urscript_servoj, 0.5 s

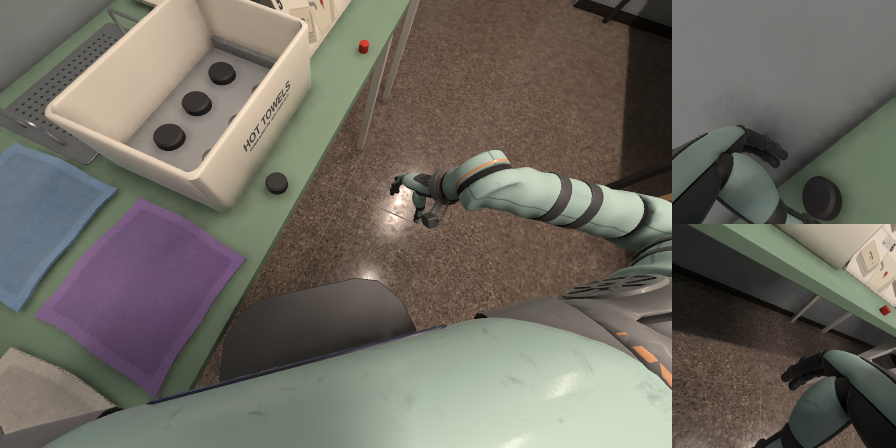R joints 15 73 -26 144 65 -84 76, 345 -240 750, -20 0 -98, 95 26 -19, 73, tips 12 -3 104, 18 82 105, 3 82 106. L joints 48 78 -21 52 72 -79 70, 548 710 852, 0 0 -100, -47 -88 0, 67, tips 13 0 105, 18 -79 106, 4 -79 105. Torso joints 155. Base. Camera 179 -14 1237, 29 -12 -95, -22 -97 6
servoj([0.2666, 1.2794, -0.4604, 2.5191, 1.1388, -1.4656, 1.3304]) # right
rq_move(25) # right
set_thumb([0.012, -0.003, 0.104]) # right
set_index([0.018, 0.082, 0.105]) # right
set_middle([0.003, 0.082, 0.106]) # right
servoj([0.8329, 1.3536, -0.3694, 0.9058, 1.2628, -1.3701, 1.2204]) # left
rq_move(43) # left
set_thumb([0.013, 0.000, 0.105]) # left
set_index([0.018, -0.079, 0.106]) # left
set_middle([0.004, -0.079, 0.105]) # left
set_torso([0.155])
set_base([0.000, 0.000, 0.0000])

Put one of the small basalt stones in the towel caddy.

rq_move(23) # right
set_thumb([0.013, -0.004, 0.104]) # right
servoj([0.7998, 1.3106, -0.3819, 0.8780, 1.2160, -1.2903, 1.2127]) # left
rq_move(41) # left
set_base([0.000, 0.000, -0.0003])
